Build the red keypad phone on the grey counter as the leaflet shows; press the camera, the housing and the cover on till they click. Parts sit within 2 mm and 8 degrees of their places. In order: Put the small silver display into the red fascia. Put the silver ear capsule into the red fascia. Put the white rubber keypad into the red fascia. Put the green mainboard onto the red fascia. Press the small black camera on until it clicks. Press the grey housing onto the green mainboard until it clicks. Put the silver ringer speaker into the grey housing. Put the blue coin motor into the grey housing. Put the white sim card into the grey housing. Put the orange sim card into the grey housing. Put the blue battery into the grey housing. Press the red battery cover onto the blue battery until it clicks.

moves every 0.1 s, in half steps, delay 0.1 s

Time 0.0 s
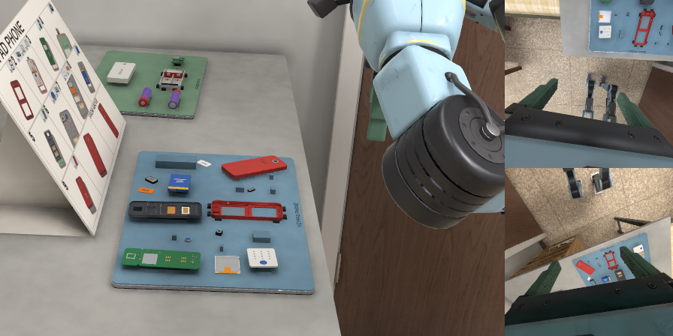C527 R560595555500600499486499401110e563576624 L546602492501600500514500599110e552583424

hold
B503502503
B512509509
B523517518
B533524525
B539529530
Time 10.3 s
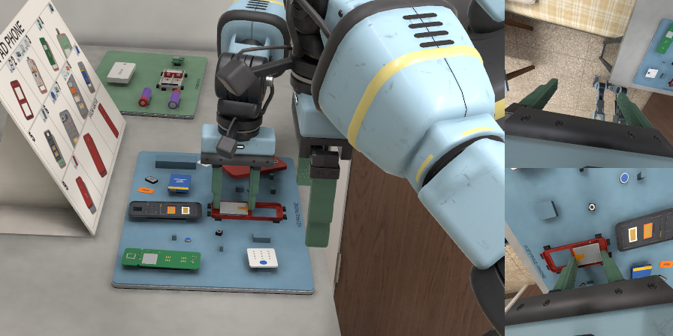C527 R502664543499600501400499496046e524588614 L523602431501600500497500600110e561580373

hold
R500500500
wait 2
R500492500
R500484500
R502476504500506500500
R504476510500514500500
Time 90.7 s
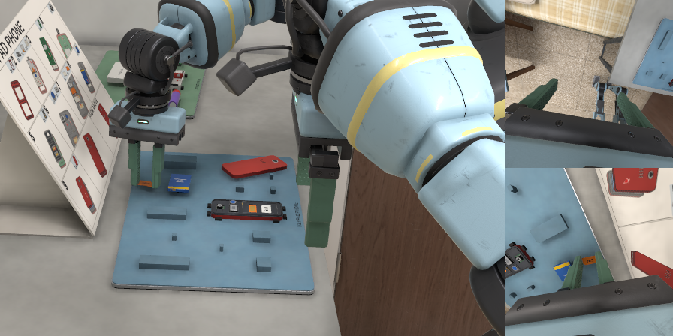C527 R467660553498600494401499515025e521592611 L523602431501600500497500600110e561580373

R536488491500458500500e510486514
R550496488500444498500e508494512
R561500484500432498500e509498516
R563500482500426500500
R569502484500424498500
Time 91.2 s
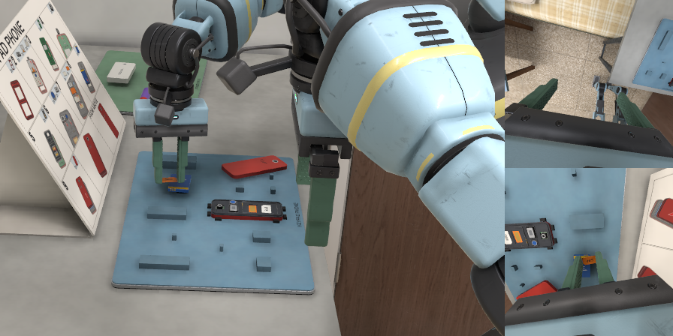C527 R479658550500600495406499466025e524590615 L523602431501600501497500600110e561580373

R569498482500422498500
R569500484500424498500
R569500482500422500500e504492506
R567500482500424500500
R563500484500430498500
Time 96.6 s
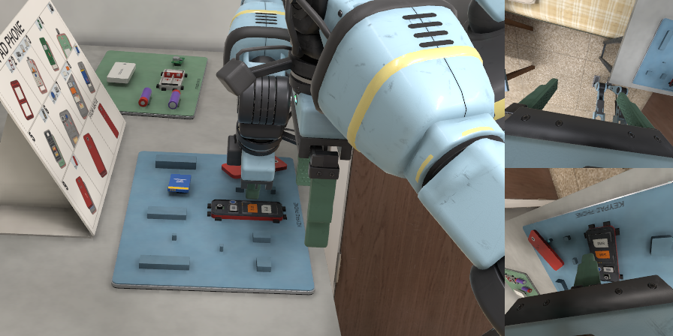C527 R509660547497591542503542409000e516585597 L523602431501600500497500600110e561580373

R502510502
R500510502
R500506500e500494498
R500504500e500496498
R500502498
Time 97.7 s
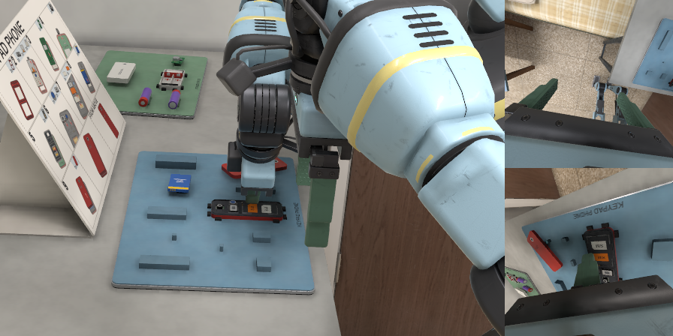C527 R510662547497590543503543410000e516585596 L523602431501600500497500600110e561580373

hold
hold
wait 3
R500498500
R500494502500500500514
R500492502500500500512
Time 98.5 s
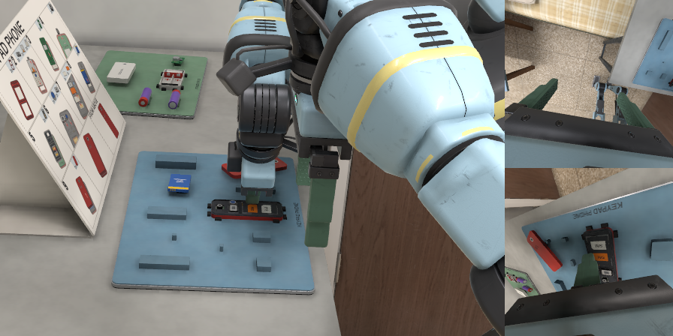C527 R510662547497590543503543410000e516585596 L523602431501600500497500600110e561580373

R500492500500500500530
R498496498494500500500
R498498494486500500500
R498500490474500499500
R498500484462500499500
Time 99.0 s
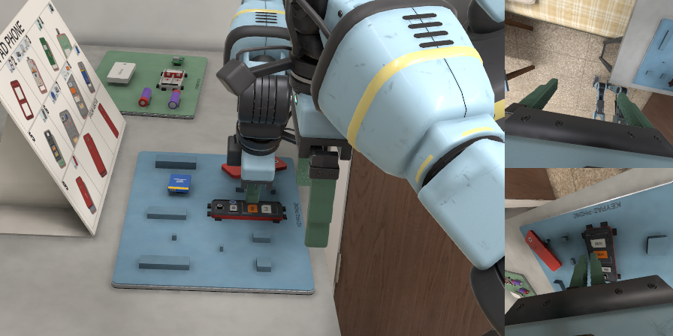C527 R509661545498595532503532405022e518585601 L523602431501600501497499600110e561580373

R501500482456500499500
R501500482456500499500
R498500486468500499500
R498500492480500499500
Re508500512
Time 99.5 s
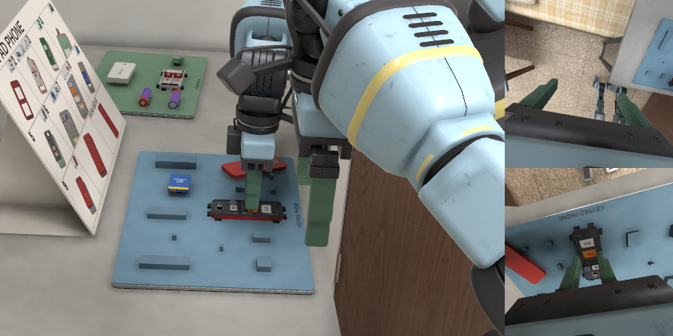C527 R509660541498600500504500400030e524591616 L523602431501600501497500600110e561580373

hold
hold
hold
R496492502500506498518
R492488506500516498500
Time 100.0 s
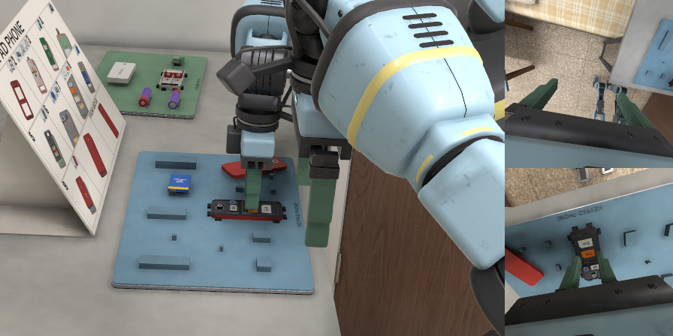C527 R509660542499600499502499400036e525590616 L523602431501600500497500600110e561580373

R482490509500530500500
R472492515500546500500
R459496521500560500500
R453500527500572500500e506496508
R449502528500580500500e506494508
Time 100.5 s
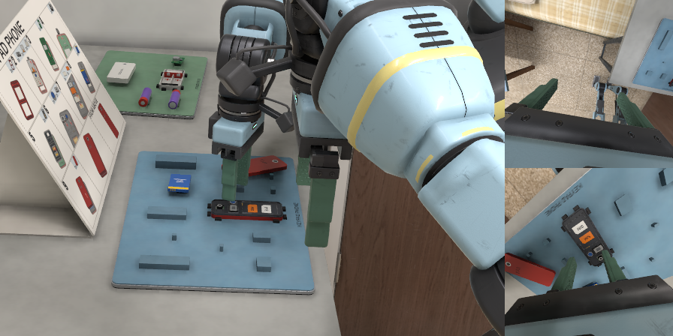C527 R500658546499600499455499411048e526589618 L523602431501600500497500600110e561580373

R447500528500584500500e504498504
R447500528500582500500e500500502
R447498528502582500500
R451496526502578500500
R457496523500568502500
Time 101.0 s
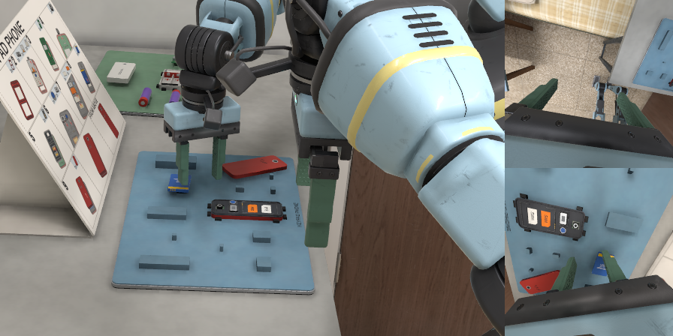C527 R485657554500600500405500469048e526589619 L523602431501600500497500600110e561580373

R465498517500554502500
R476498513500538500500
R486498508500522500500
R494500504500510500500
R498500500
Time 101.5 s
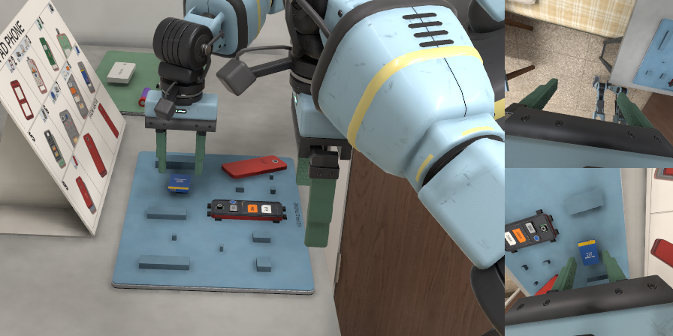C527 R479657557500600500400500501048e526590618 L523602431501600500497500600110e561580373

hold
hold
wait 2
R500512500500500500496
R500524500
R502524500
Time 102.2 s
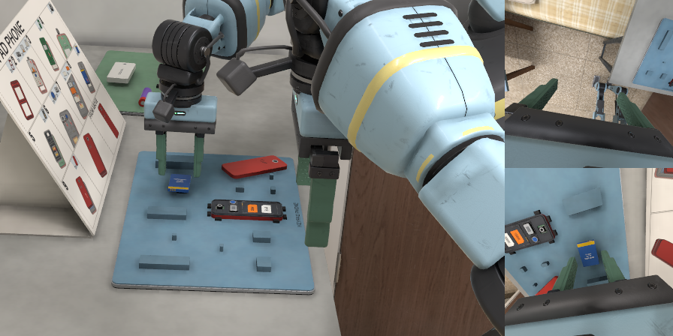C527 R479659557500600500400500501044e526591618 L523602431501600500497500600110e561580373

R500516500e500500500
R500510502
R500504500
R500502500
R500502500500500500491
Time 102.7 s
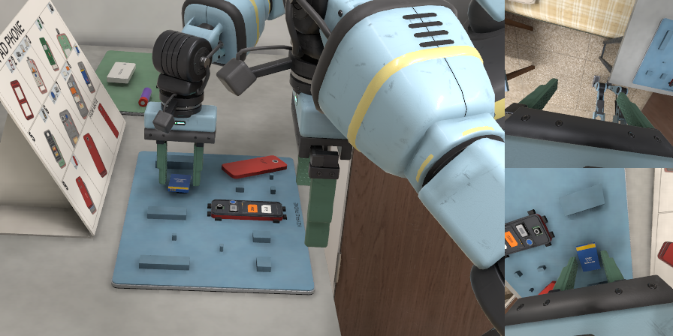C527 R479662557500600500400500501044e525591618 L523602431501600500497500600110e561580373

hold
hold
hold
R500500500500500500495
hold
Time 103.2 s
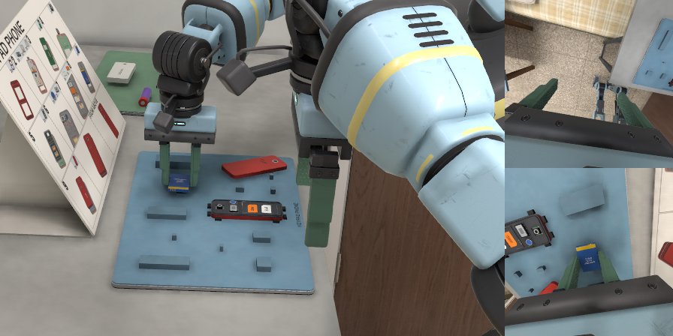C527 R479662557500600500400500501034e525591618 L523602431501600500497500600110e561580373

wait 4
R500496500
R500492500
R500486500
R500482500500502500500
R504482498500506500500
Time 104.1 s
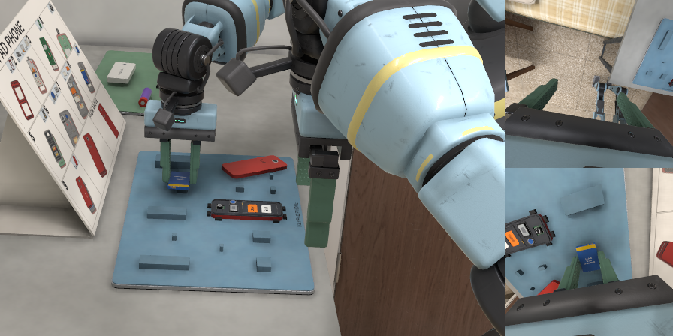C527 R479660557500600500400500501033e526590618 L523602431501600500497500600110e561580373

R510488494500514500500
R522496489502528500500
R534500485502542500500
R545500479500556500500
R553498476500570500500e504490502
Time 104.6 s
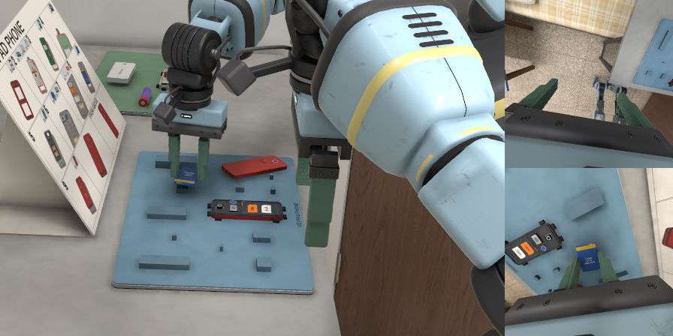C527 R485658555499600501404499527033e526589619 L523602431501600501497500600110e561580373

R557498474500576500500e502482498
R559500472500578500500
R561502470500580500500
R557500472500578500500
R555500474500574500500
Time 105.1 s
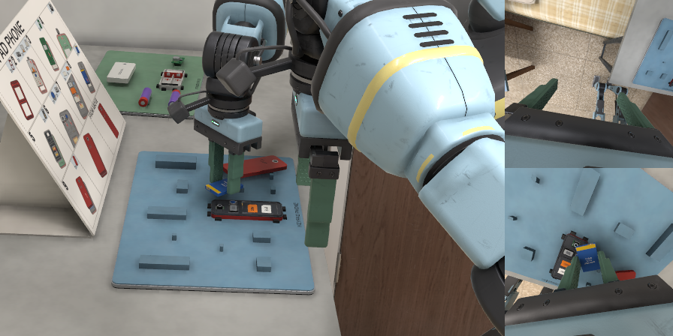C527 R501658547500600500447500585033e526586618 L523602431501600500497500600110e561580373

R549502477500566498500e494490488
R539506481500552498500
R528508485500538500500
R516508492500522500500
R508506498500510500500
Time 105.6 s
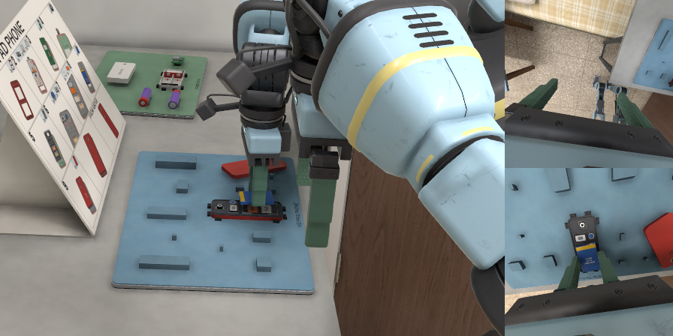C527 R512659542500600500493500600033e525585615 L523602431501600500497500600110e561580373

hold
hold
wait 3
R500506500500502498500
R500512500498502498500
R500512500
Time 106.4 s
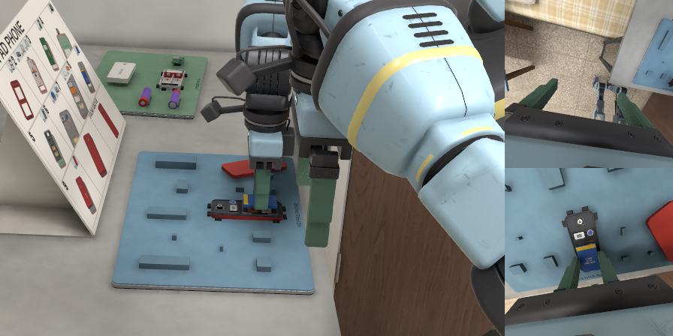C527 R513661541501600500497500600033e525587615 L523602431501600500497500600110e561580373

R500508500
hold
R500502500
hold
R500500500500500500514
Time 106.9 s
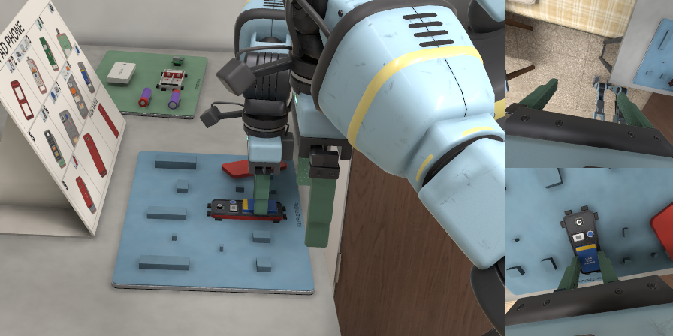C527 R513662541501600499497501600033e524587615 L523602431501600500497500600110e561580373

R500500500500500500505
hold
hold
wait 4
R500494500
R500486500
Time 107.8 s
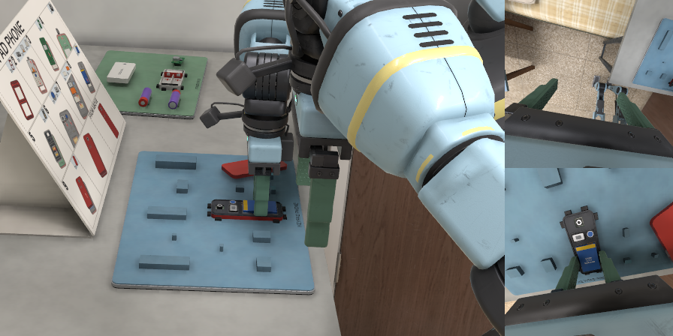C527 R513662541501600499497501600038e525587615 L523602431501600500497500600110e561580373

R500482506500498500500
R498482514500494500500
R495486530500488502500
R495492546500480502524
R494498562500474502500
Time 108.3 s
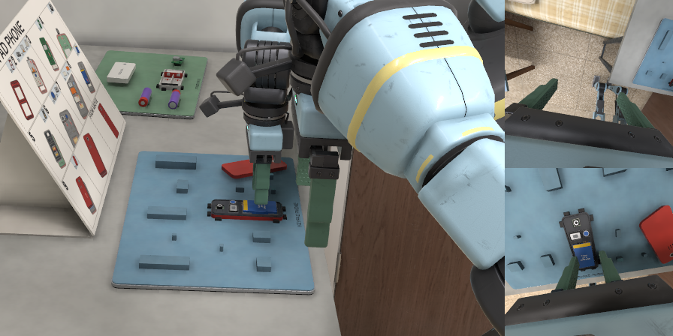C527 R512658546500600499490501599038e529586622 L523602431501600501497499600110e561580373

R492500572502470502500e546504555
R490500580502468502500e554502558
R490500580500468502500e560504558
R492500578500468502500
R492500570500470502500
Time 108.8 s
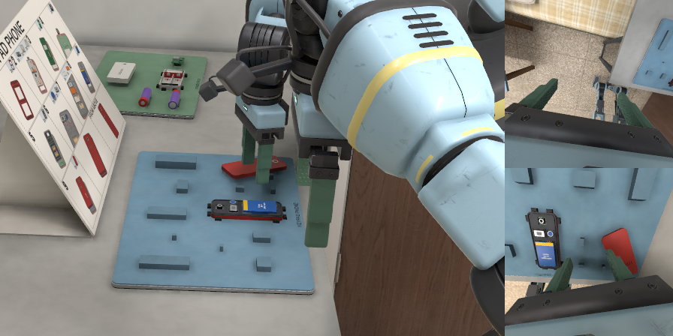C527 R510658567498600499462500592062e544588637 L523602431501600501497499600110e561580373

R492502554500478502500
R495504536502486502500
R497504520502490500500
R500504510
R500502504
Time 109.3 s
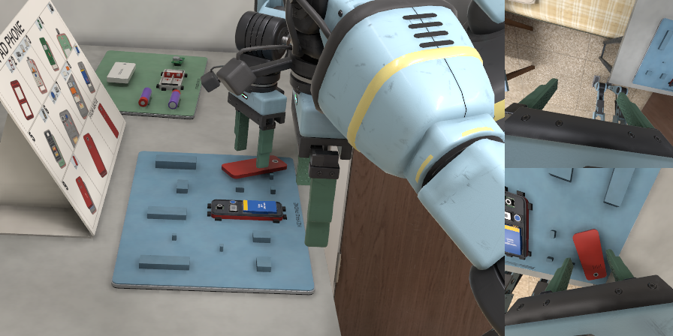C527 R508659578497600499447499585062e552590642 L523602431501600501497500600110e561580373

hold
hold
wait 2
R500510500500500502496
R500522500498500502500
R500522500
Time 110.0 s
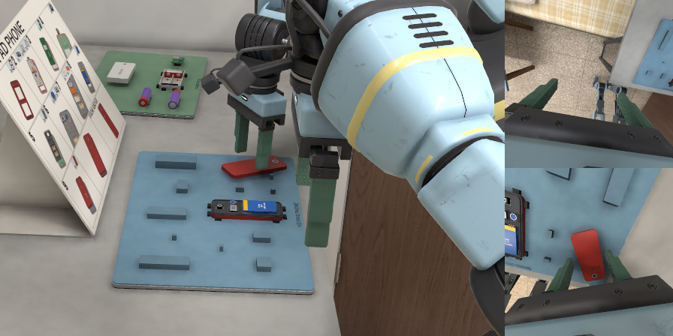C527 R508661578496600499447499585058e552591643 L523602431501600500497500600110e561580373

R498516500
R500510500
R500504500
hold
R500500500500500500491
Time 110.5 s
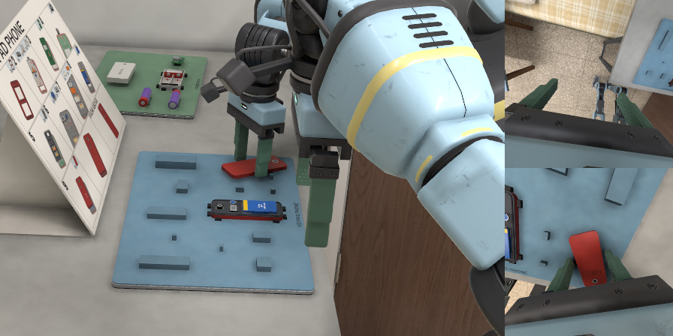C527 R508664579496600499447499585058e551592643 L523602431501600500497500600110e561580373

hold
hold
hold
R500500500500500500493
hold
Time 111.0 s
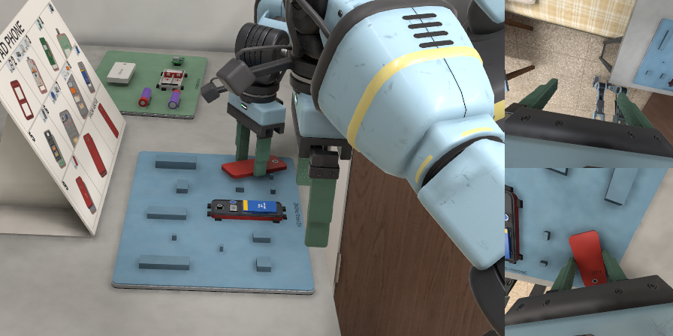C527 R508664579496600499447499585048e551592643 L523602431501600500497500600110e561580373

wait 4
R500498500
R500494500
R500486500
R500480500500498500500
R500480498500494500500
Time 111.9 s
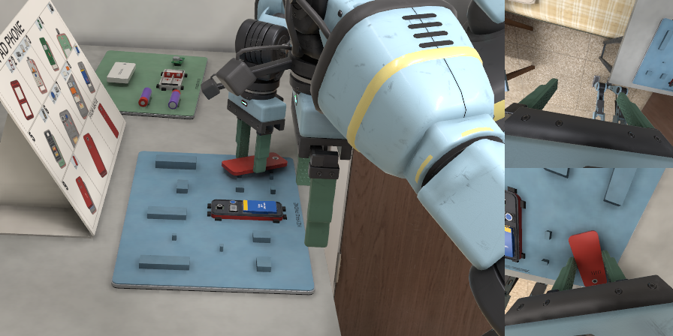C527 R508661579496600499446499584048e552592643 L523602431501600500497500600110e561580373

R500482492500486500500
R500488484500470500500e488484490
R501494478502454498500
R503498468502438498500
R503500462500426498500
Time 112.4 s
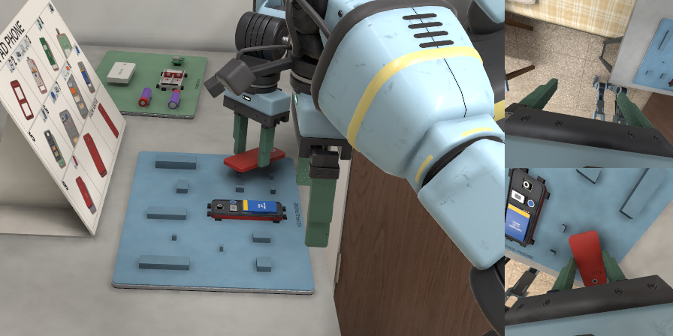C527 R508658573497600499420499560048e548589640 L523602431501600500497500600110e561580373

R503500462498420498500
R501500460498416500500e471490475
R501500458500414500500
R503500458500416500500
R503500458500416500500
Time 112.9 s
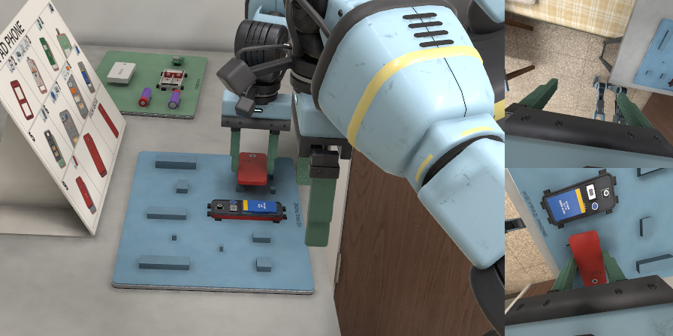C527 R509658562499600498401499485048e539587633 L523602431501600500497500600110e561580373

R501500460500416500500
R501500460500416500500e469490465
R501500460500416502500
R501500458500416502500
R503500458500416502500
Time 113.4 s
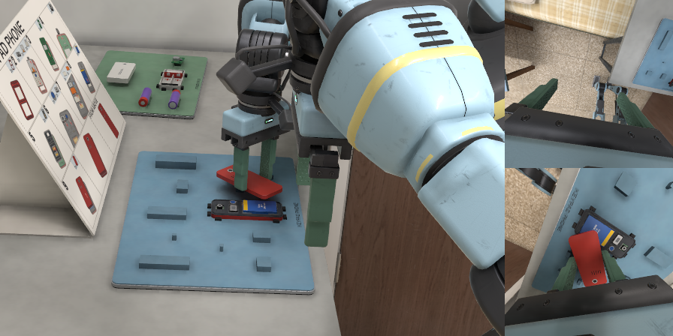C527 R510658550500600498443498418048e531587624 L523602431501600500497500600110e561580373

R501500462500422502500
R501504466500430502500e479494469
R501508472500444500500e483496475
R501508482500462500500
R500506490500478500500
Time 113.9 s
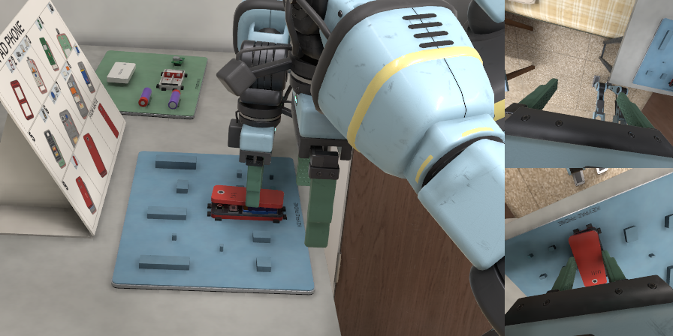C527 R510659542499600499498498400048e525587617 L523602431501600500497500600110e561581373

R500504494500490502500
R500504498500496500500
hold
R500500500500500500500
hold
hold
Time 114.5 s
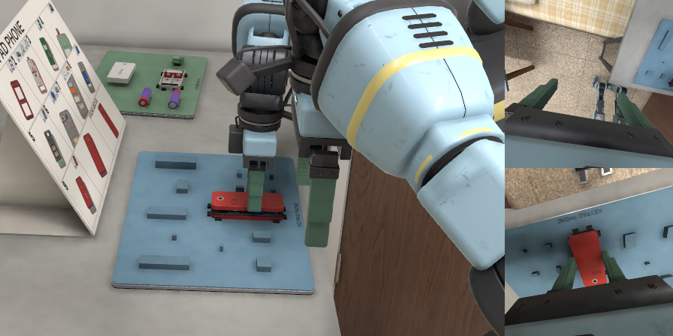C527 R510660541499600498503498400048e525587616 L523602431501600500497500600110e561580373

R500506500
R500510500500500502500
R500512502
R500510500
R500508500
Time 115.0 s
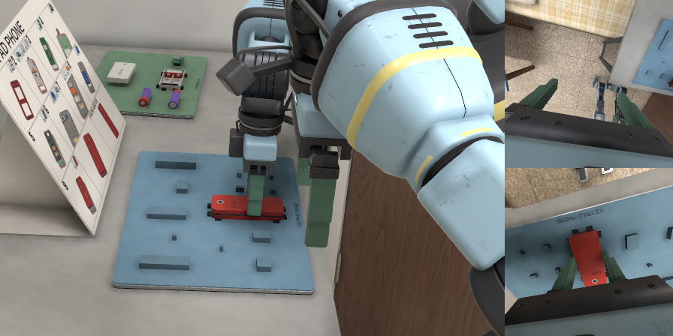C527 R510662541498600499503499400048e525588616 L523602431501600500497500600110e561580373

R500508500
R500510500
R500512500
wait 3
R500506500
R500500500
R500496500
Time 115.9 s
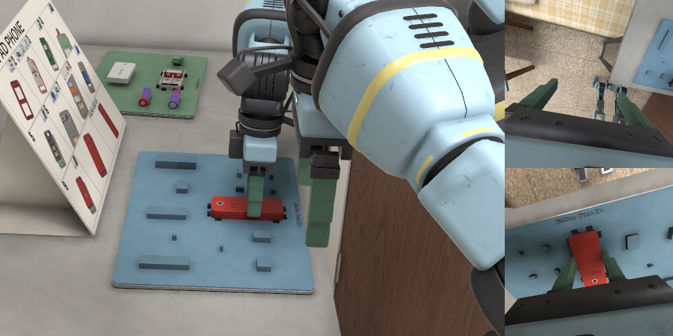C527 R510662541498600498503498400048e525589616 L523602431501600500497500600110e561581373

hold
R500496500
hold
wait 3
R500502500
R500504500
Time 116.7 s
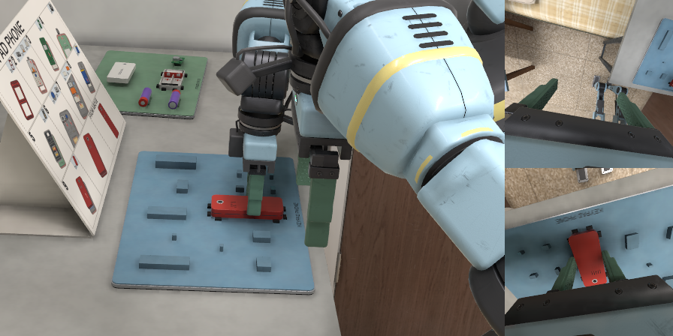C527 R510662541498600498503498400048e525589616 L523602431501600500497500600110e561580373

R500504500
R500502500500500500515
R500500500500500500505
hold
hold
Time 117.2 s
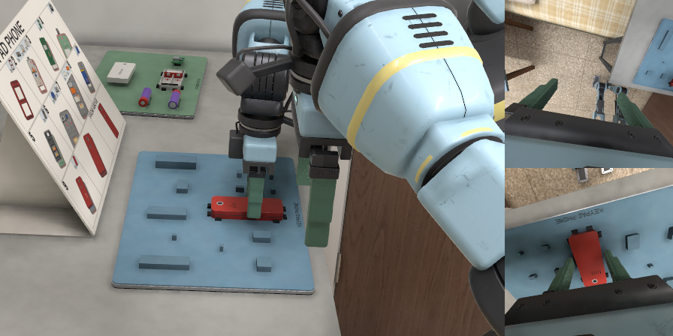C527 R510662541498600498503498400053e525589616 L523602431501600500497500600110e561580373

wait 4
R500494500
R500486500
R500472500
R500456500500500500528
R500440500e510464504
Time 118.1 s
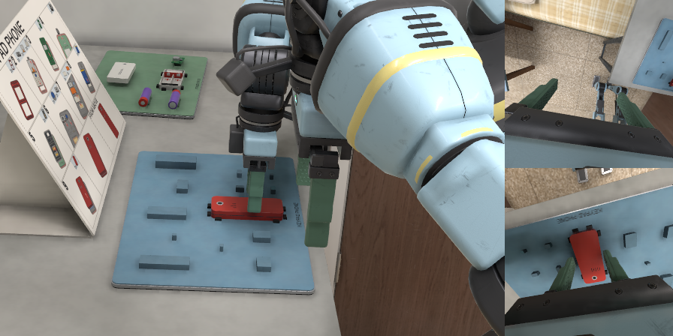C527 R510658541498600498503498400053e525586617 L523602431501600500497500600110e561580373

R500430500e512458504
R500430498e510464500
R500434500e510470500
R500446500e508474498
R500462500
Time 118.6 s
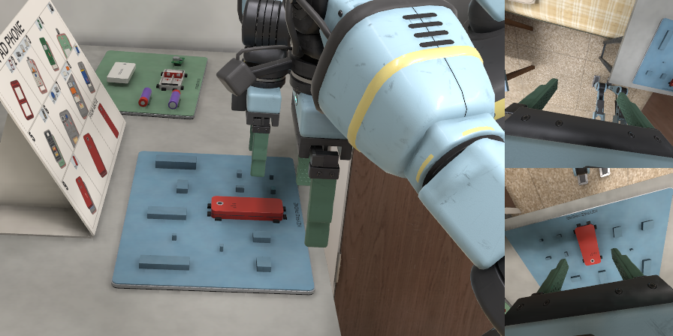C527 R510639541498600498504498400081e528576617 L523602431501600500497500600110e561580373

R500478500
R500492500
hold
hold
R500500500
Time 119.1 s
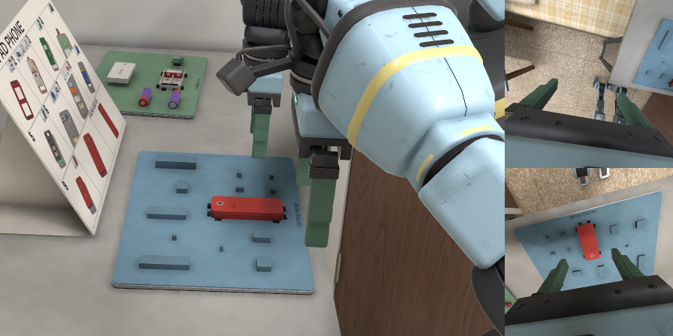C527 R510635541498600498503498400081e529575617 L523602431501600500497500600110e561580373

hold
hold
hold
hold
hold
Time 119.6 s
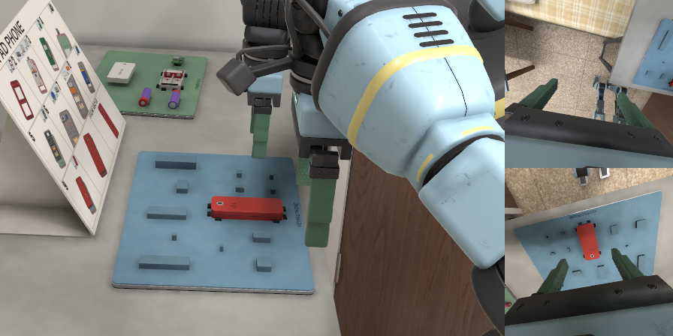C527 R510635541498600498503498400081e529575617 L523602431501600500497500600110e561580373

hold
hold
hold
hold
hold
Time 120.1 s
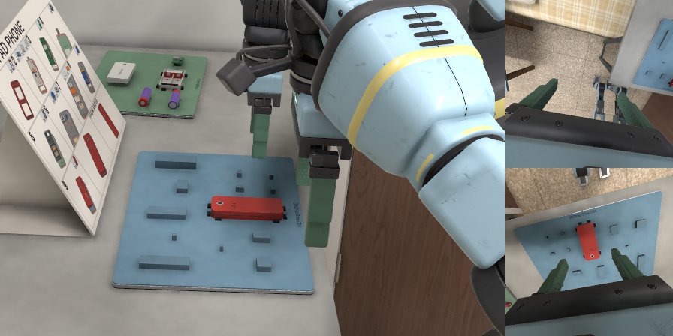C527 R510635541498600498503498400081e529575617 L523602431501600500497500600110e561580373

done
